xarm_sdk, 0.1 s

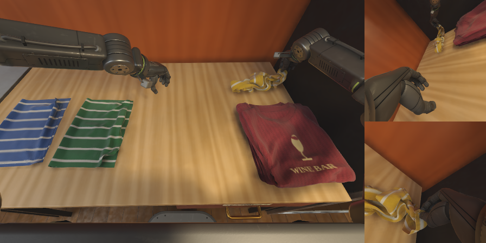R 693 -438 917, 5 -16 -99, 95 -30 10, 0, tips 14 38 102, 18 47 105, 3 45 104, -11 42 103, -23 43 92. L 535 75 962, 9 0 -100, -76 65 -7, 34, tips 13 -16 105, 18 -62 105, 3 -62 105, -11 -63 102, -23 -64 92. Base. Head 0 54. Camera 127 -1 1327, 58 0 -82, 0 -100 0
right.set_servo_cartesian([693.2, -437.7, 917.1, 174.5, 7.6, 71.7])
right.set_gripper_position(0)
right.move_thumb(13.7, 38.4, 102.3)
right.move_index(18.3, 47.4, 104.9)
right.move_middle(3.2, 44.7, 103.9)
right.move_ring(-10.8, 41.6, 102.6)
right.move_little(-23.1, 42.9, 91.9)
left.set_servo_cartesian([535.1, 74.6, 961.6, -175.8, 3.3, -130.3])
left.set_gripper_position(354)
left.move_thumb(12.5, -16.0, 104.6)
left.move_index(17.9, -62.0, 105.0)
left.move_middle(2.9, -62.2, 105.1)
left.move_ring(-10.7, -63.1, 102.1)
left.move_little(-22.9, -64.5, 92.0)
base.move(0.0, 0.0, 0.0)
head.move(0.0, 54.4)

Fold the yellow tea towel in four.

right.set_servo_cartesian([697.6, -420.7, 963.9, 171.6, 3.5, 73.9])
right.move_thumb(19.5, 71.8, 77.4)
right.move_index(15.9, 24.2, 92.7)
right.move_middle(4.1, 35.4, 98.8)
right.move_ring(-10.8, 41.5, 102.5)
right.move_little(-23.1, 42.8, 91.9)
left.set_servo_cartesian([535.2, 74.9, 961.6, -175.8, 3.3, -130.3])
left.set_gripper_position(357)
left.move_thumb(12.7, -16.5, 104.6)
left.move_index(17.9, -62.1, 104.9)
left.move_middle(2.9, -62.3, 105.0)
left.move_ring(-10.6, -62.7, 102.1)
left.move_little(-22.9, -65.3, 92.0)
head.move(-0.1, 54.4)
